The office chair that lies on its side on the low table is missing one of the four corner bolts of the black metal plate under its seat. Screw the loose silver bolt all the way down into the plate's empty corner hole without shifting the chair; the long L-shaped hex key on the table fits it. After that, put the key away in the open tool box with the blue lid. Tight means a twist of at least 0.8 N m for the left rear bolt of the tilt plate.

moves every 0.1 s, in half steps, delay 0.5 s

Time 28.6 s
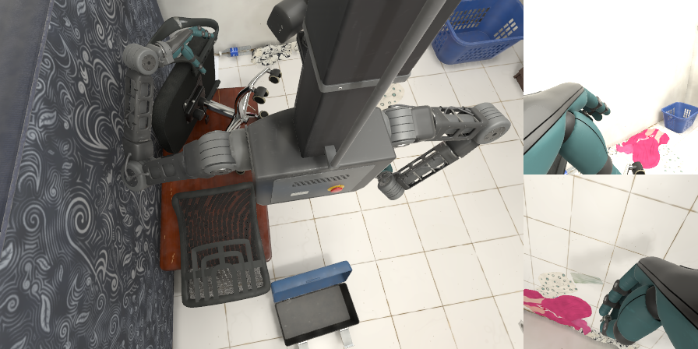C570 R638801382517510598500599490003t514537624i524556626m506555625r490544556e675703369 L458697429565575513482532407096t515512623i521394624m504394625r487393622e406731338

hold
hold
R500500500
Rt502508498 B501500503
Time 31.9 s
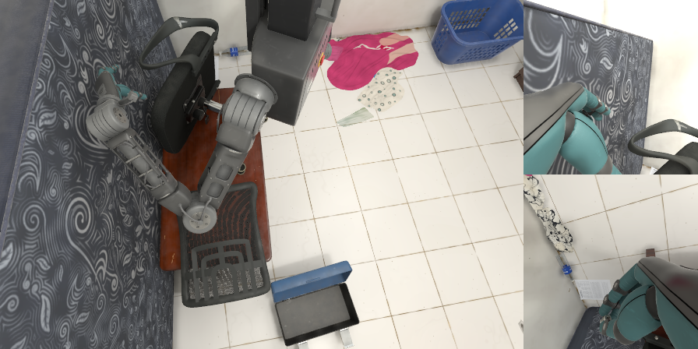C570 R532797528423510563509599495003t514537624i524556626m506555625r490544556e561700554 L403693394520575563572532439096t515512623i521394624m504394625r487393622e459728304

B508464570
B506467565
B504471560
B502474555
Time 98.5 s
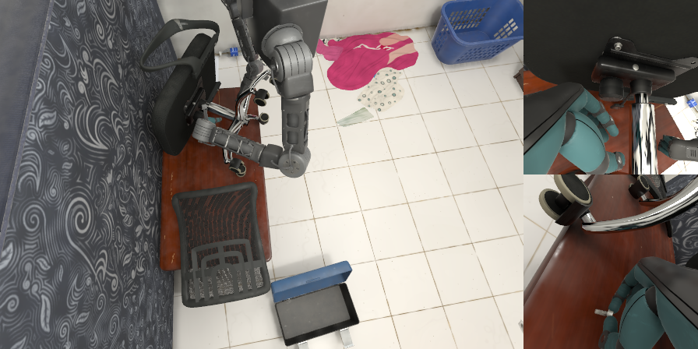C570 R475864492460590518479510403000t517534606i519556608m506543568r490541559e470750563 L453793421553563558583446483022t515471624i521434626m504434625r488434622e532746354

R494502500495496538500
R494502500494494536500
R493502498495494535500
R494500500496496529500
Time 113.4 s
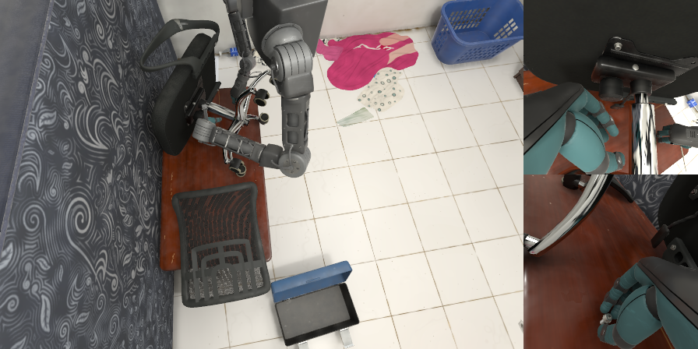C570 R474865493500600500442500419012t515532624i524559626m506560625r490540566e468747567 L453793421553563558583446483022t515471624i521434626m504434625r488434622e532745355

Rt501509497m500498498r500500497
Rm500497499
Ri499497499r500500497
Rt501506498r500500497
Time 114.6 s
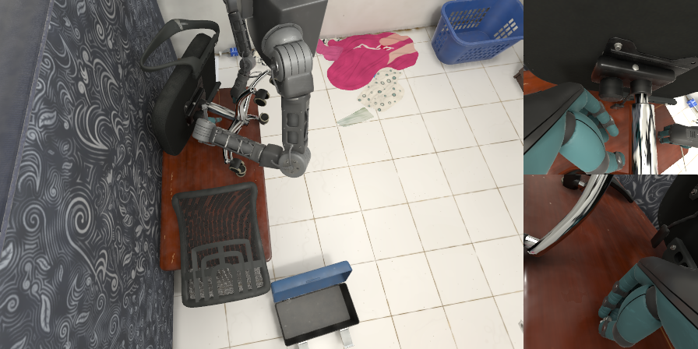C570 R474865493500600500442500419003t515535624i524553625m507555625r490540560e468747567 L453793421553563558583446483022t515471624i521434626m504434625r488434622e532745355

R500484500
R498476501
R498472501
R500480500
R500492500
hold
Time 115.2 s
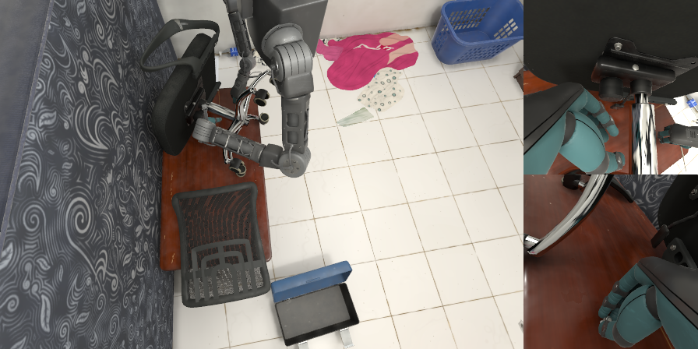C570 R474864493500600499442500419003t515535624i524553625m507555625r490541558e468747568 L453793421553563558583446483022t515471624i521434626m504434625r488434622e532745355

hold
R491486511507496505500
R480470520515494511500
R468456524520488517500
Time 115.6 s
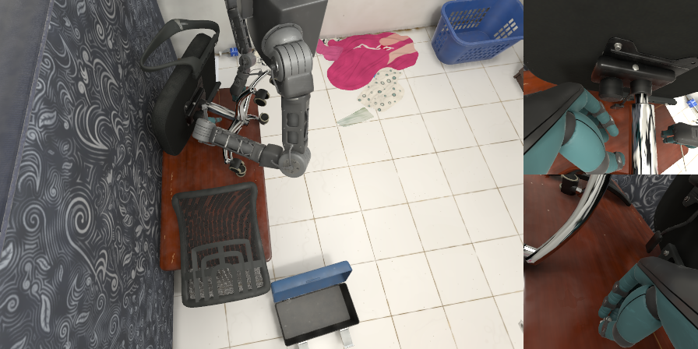C570 R474860493500600500442500419003t515535624i524553625m507555625r490542557e467744571 L453793421553563558583446483022t515471624i521434626m504434625r488434622e532745355

R467448523522484520500e471472522
R467444517522480523500e471474519
R472442510522480523500e476478515
R477444504524478522500
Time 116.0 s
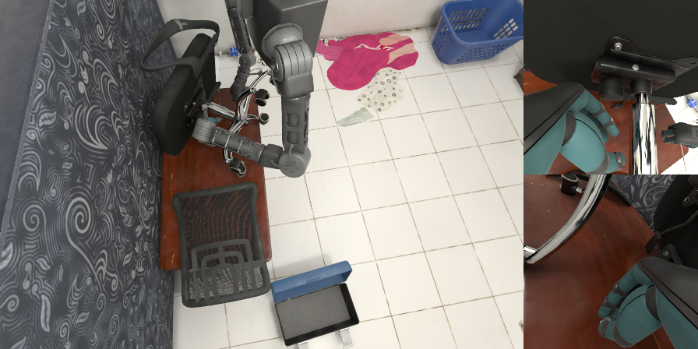C570 R473859494499600501442500418003t515535624i524553625m507555625r490542557e466744571 L453793421553563558583446483022t515471624i521434626m504434625r488434622e532745355

R479444500524478519500
R481446495524478519500
R484446493522478520500
R485446489524478522500
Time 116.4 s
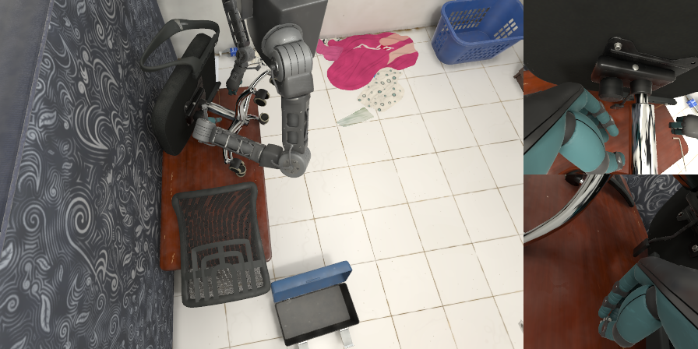C570 R465847499482597516452506412003t515535624i524553625m507555625r490542557e460737576 L453793421553563558583446483022t515471624i521434626m504434625r488434622e532746354

R488446489525478521500
R490446485525478518500
R492444484525478518500
R492446484528480518500e486512477
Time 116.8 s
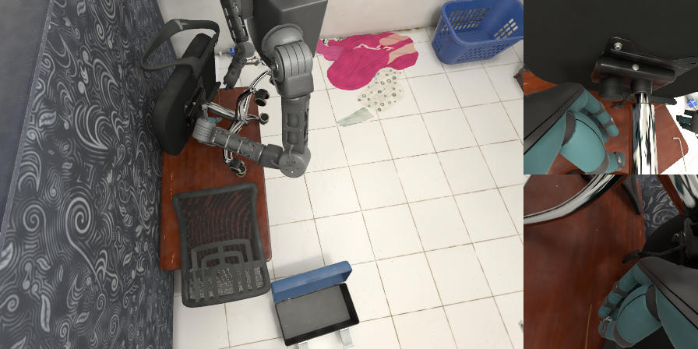C570 R461837499468591527463514408003t515535624i524553625m507555625r490542557e458735577 L453793421553563558583446483022t515471624i521434626m504434625r488434622e532746354

R494448484528482518500
R495448481530482517500
R496448480531484516500
R496450480531484516500
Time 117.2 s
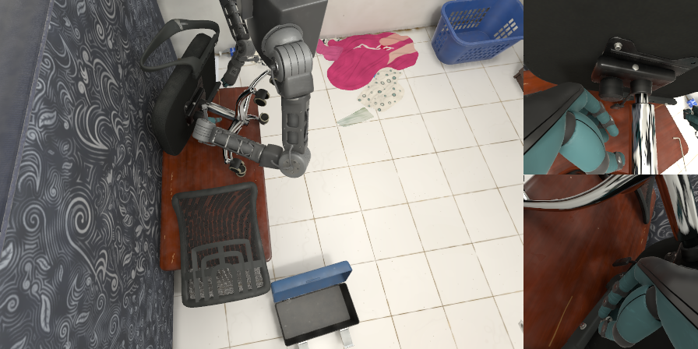C570 R458825497451580535475525407003t515535624i524553625m507555625r490542557e456735576 L453793421553563558583446483022t515471624i521434626m504434625r488434622e532746354

R496452477531484516500
R498456476531486516500
R499458474533488514500
R500462472533488514500
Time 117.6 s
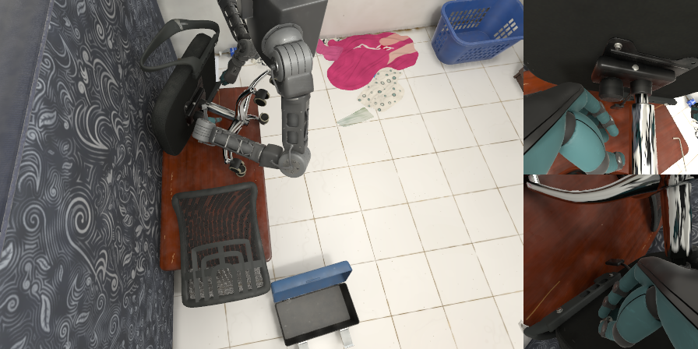C570 R456812494436564543484543411003t515535624i524553625m507555625r490542557e454739570 L453793421553563558583446483022t515471624i521434626m504434625r488434622e532745355

R497466469534488516500
R496472467533488517500t500507498i500498499e518536443
R496476464533490517500e530536449
R495482463533490517500e533532449
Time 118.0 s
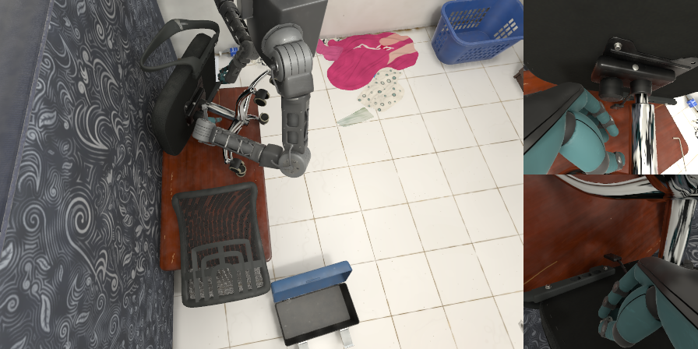C570 R455803490426548547487558420003t515535624i524553625m507555625r490542557e454744564 L453793421553563558583446483022t515471624i521434626m504434625r488434622e532745355

R489486459531490518500e541530455
R484490459531490521500e549528462
R485494460529490522500e546524461
R481498461529490522500e529516460
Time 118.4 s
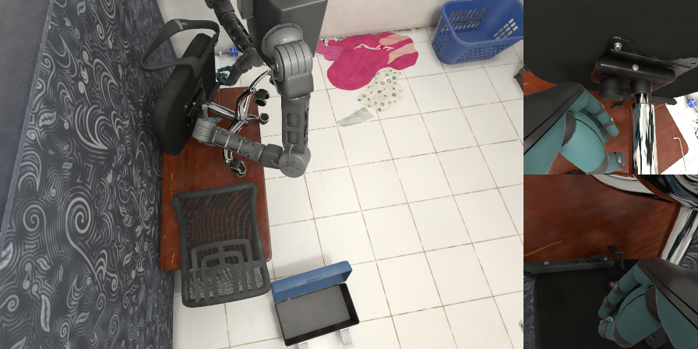C570 R454795484418528549486574434003t515535624i524553625m507555625r490542557e455751552 L453793421553563557583446483022t515471624i521434626m504434625r488434622e532745355

R475502461526490522500e516512460
R472502466522492520500e514510467
R477504475517494517500e516508479
R487502487511496509500e512504490
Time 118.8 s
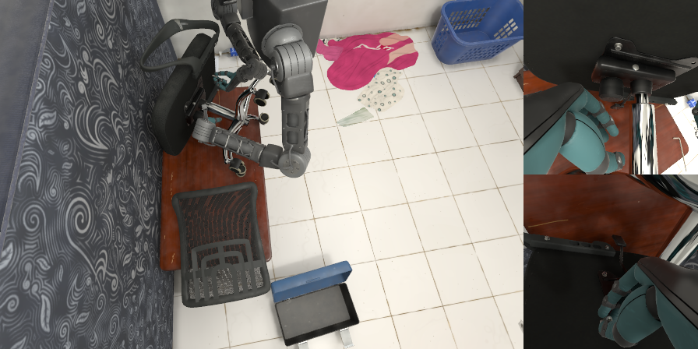C570 R451791476412506548480585451003t515536624i524553625m507555625r490542557e463757543 L453793421553563557583446483022t515471624i521434626m504434625r488434622e532746354

hold
hold
hold
R496500501
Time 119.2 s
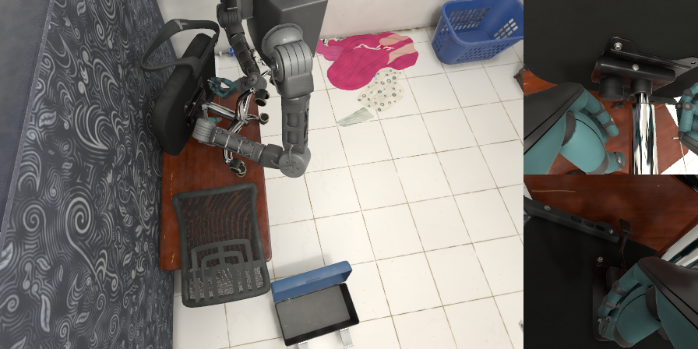C570 R447790468410484541469589466003t515536624i524553625m507555625r490542557e468760535 L453793421553563558583446483022t515471624i521434626m504434625r488434622e532745355

R493500504502500499500e508500509
R488500505503498497500e513500513
R487498506504498499500e513500515
R484498506504498499500e509500514
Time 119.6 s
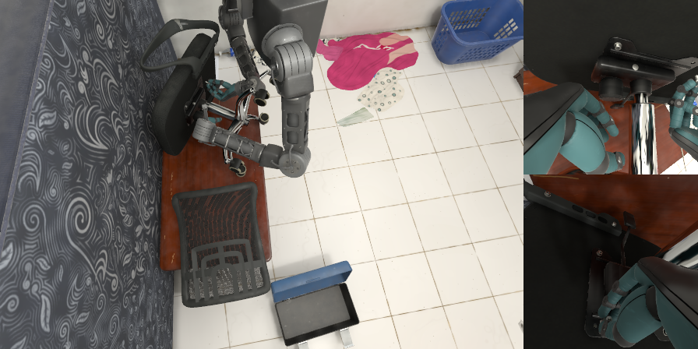C570 R445790466411478539465589470003t515536624i524553625m507555625r490542557e469761534 L453793421553563558583446483022t515471624i521434626m504434625r488434622e532745355

R484498506e509500514
R487498503503498497500e509500511
R493498504e511500509
R494498502e508500506
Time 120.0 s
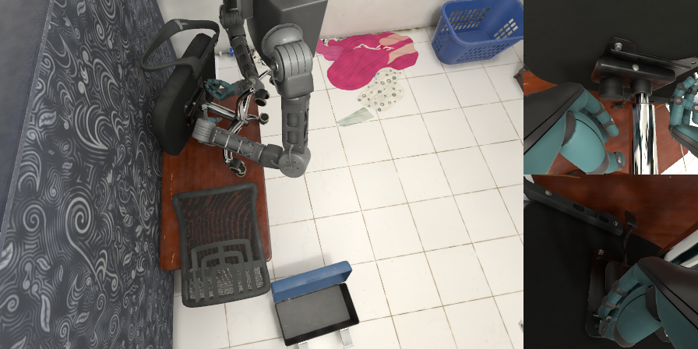C570 R444790466410479539466590471003t515536624i524553625m507555625r490542557e470760535 L453793421553563558583446483022t515471624i521434626m504434625r488434622e532745355

hold
hold
hold
R498500501
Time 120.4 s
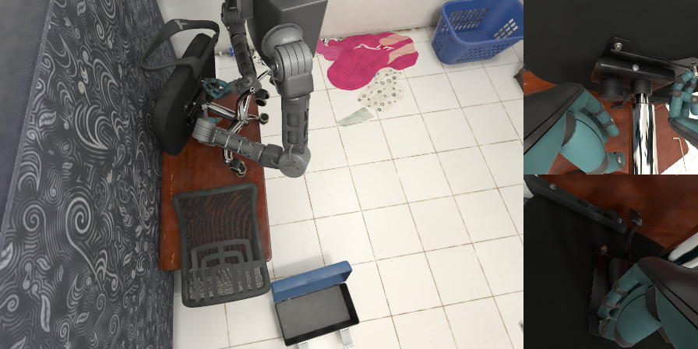C570 R441790467410479537468591473003t515536624i524553625m507555625r490542557e472760538 L453793421553563558583446483022t515471624i521434626m504434625r488434622e532745355

Re513500503
R496500501e519502505
R496500501e519502505
Re517502504
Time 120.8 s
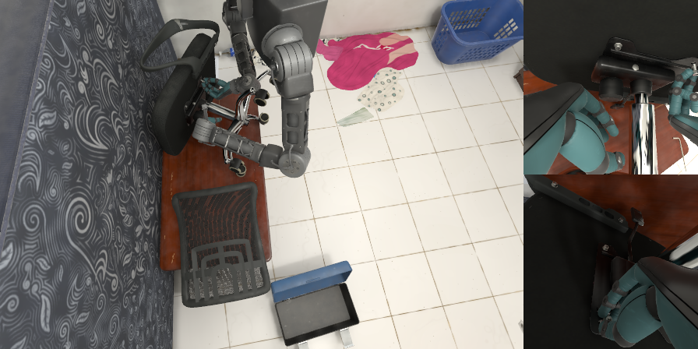C570 R440789468409479537468591473003t515536624i524553625m507555625r490542557e473760538 L453793421553563558583446483022t515471624i521434626m504434625r488434622e532745354

R494498502t500504499i499498500
R494500502r500500501e517500504
R493500504t500505499i499497499e518500503
Ri499495498e514500501
Rt500506498
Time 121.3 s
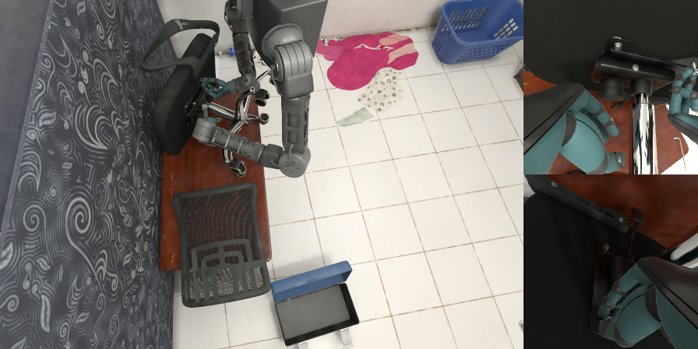C570 R440789468409479537468591473003t515536624i524553625m507555625r490542557e476761539 L453793421553563558582446483022t515471624i521434626m504434625r488434622e532746354

hold
Rr500500499
hold
R494500502490500506500e512498508
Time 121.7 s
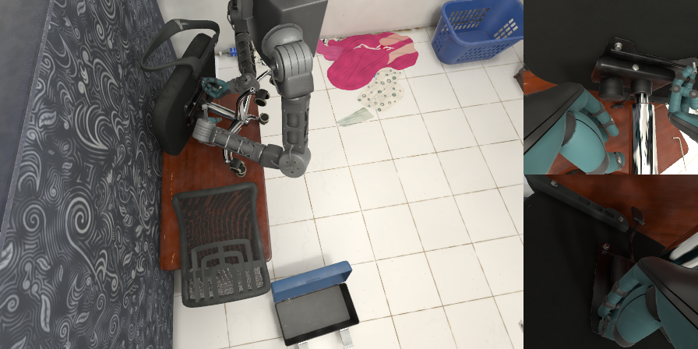C570 R439789468409479536468591473003t516536624i524554626m506553624r490542558e480761540 L453793421553563558582446483022t515471624i521434626m504434625r488434622e532745354

R494500502476498509500e523498518
R494500502469498513500
R494498502468498514500
R494498500466498513500
R496498501466496513500
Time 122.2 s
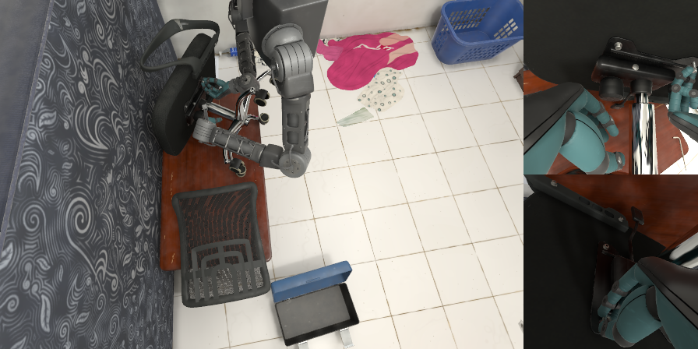C570 R439789468409479536469591473002t516536624i525554626m506553624r490542558e480761540 L453793421553563558582446483022t515471624i521434626m504434625r488434622e532745355

R496500501466496513500
R496500501469498513500
R496500501481498508500
hold
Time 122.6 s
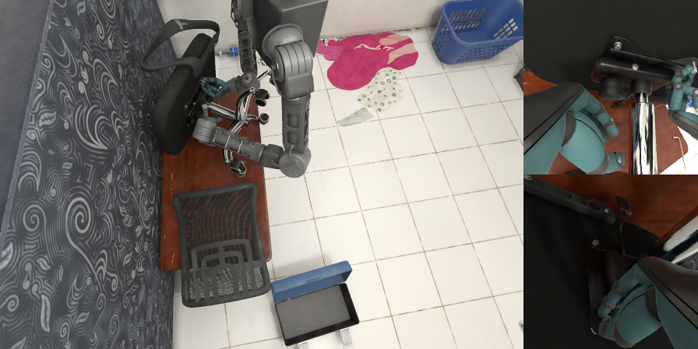C570 R439790468410480539463582456003t515536624i524553625m507555625r490542557e483760544 L453793421553563558582446483022t515471624i521434626m504434625r488434622e532746354

hold
R498500501t503507498
R503502500
R504502499
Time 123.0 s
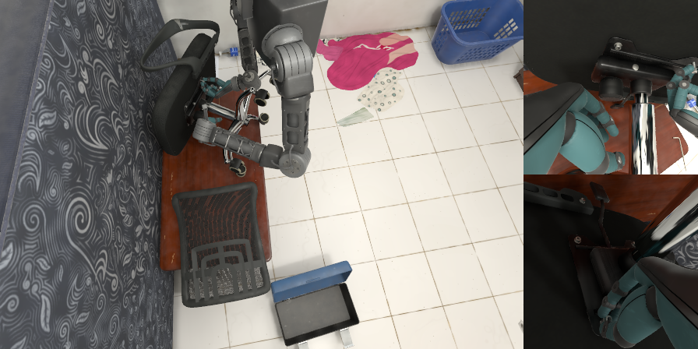C570 R439790468411481541458566438003t514536624i524552625m507555625r490542557e482759547 L453793421553563558583446483022t515471624i521434626m504434625r488434622e532746354

R504502499t502506499i499498499
Rt502505499m499498499r500500501
hold
Ri499499500r500500502
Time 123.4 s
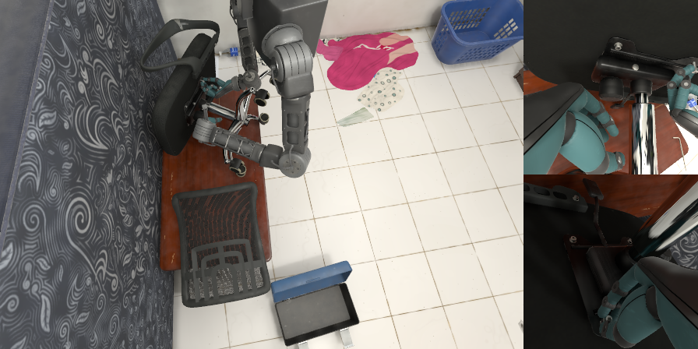C570 R439790468411481541457563436003t515536623i524552625m507555625r490542557e482759547 L453793421553563558583446483022t515471624i521434626m504434625r488434622e532746354

Rm500498500
Rt501504499i500499500m500499500
Rt500501500r500500499
Rt500499500i500501499m500501499
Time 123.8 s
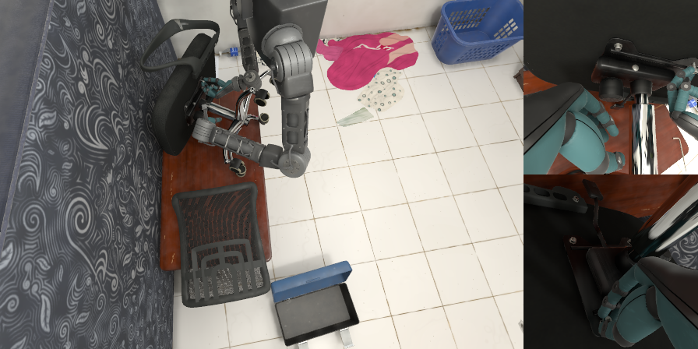C570 R440790468411481541457563436003t515536624i524552625m506555625r490542558e482759547 L453793421553563558583446483022t515471624i521434626m504434625r488434622e532746354

Rt500497500i500504500m500503500
Rt500495500i500506500m500506500
Rt500493500i500511500m500509500r500499503
Rt500496500i500509500m500507500r500499505
Rr500499506
Ri501508502r500499505
Ri501508502
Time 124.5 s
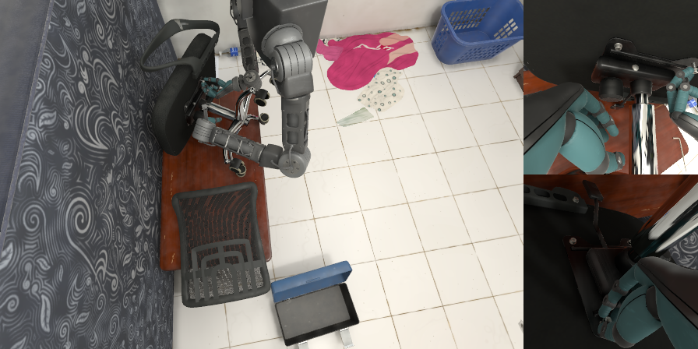C570 R440790468411481541457564436007t516533624i524554625m506557625r490542558e482759547 L453793421553563558583446483022t515471624i521434626m504434625r488434622e532746354

R497500500499500498500i501509502
R498500501498502494500t499501500i501509501
R500498500498502488500i501509501
R503498497497502481500i502509501
